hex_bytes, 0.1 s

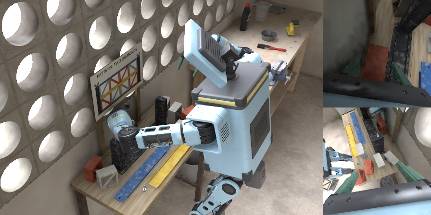R 160 1140 1788, -38 82 -43, -74 0 67, 110. L -167 1370 1546, 23 84 49, 86 6 -50, 81. Base. Camera 1453, 1 62 78, 100 -1 0

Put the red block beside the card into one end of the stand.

8008008008008008000008077FD8007FD7F0800439800800800
